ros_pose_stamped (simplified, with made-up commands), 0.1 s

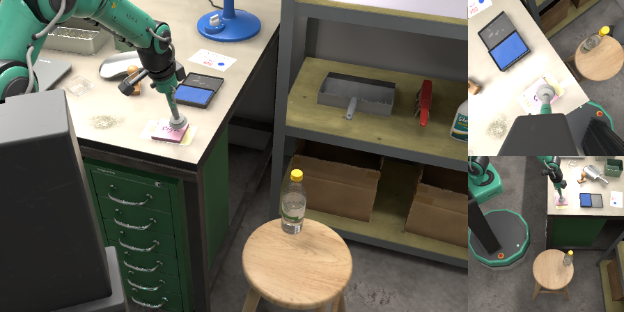R 399 -331 790, 18 -18 -97, -91 -41 -10, 40. Camera -623 -161 1571, 72 -22 -66, -29 -96 0
pose: {position: {x: 0.3986, y: -0.3313, z: 0.7896}, orientation: {x: 0.829, y: -0.544, z: 0.125, w: 0.025}}
gripper: {position: 0.0400}

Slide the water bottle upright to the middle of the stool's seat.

pose: {position: {x: 0.3871, y: -0.3591, z: 0.7883}, orientation: {x: 0.861, y: -0.482, z: 0.155, w: 0.053}}
